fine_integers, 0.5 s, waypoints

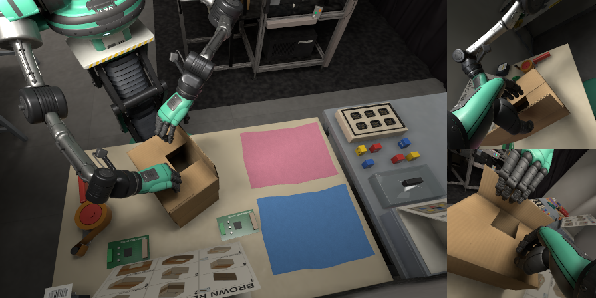R 567 -126 1010, 1 13 -99, 9 99 13, 9, tips 15 34 124, 21 59 125, 4 58 125, -12 59 122, -28 61 109. L 452 -14 1075, 1 1 -100, -2 100 1, 63, tips 15 -7 124, 21 -84 125, 4 -85 125, -12 -86 121, -28 -87 110. Base. Camera 906 -169 1711, -41 31 -86, 60 80 0
56703,-12562,100995,1345,31286,2086,898,1519,3441,12435,2136,5851,12548,400,5825,12486,-1248,5894,12172,-2763,6111,10931,45188,-1367,107534,-282,31344,107,6274,1515,-677,12429,2095,-8401,12533,436,-8501,12503,-1223,-8585,12140,-2765,-8723,10950,0,0,0

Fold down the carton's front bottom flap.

56724,-12695,99516,1344,31368,2131,1860,1012,2522,12665,2132,5838,12546,402,5801,12468,-1246,5818,12172,-2747,6056,10929,45608,-1451,107323,-281,31370,118,6071,1515,-895,12427,2096,-8442,12531,435,-8439,12502,-1227,-8564,12140,-2772,-8701,10958,-13,1,2
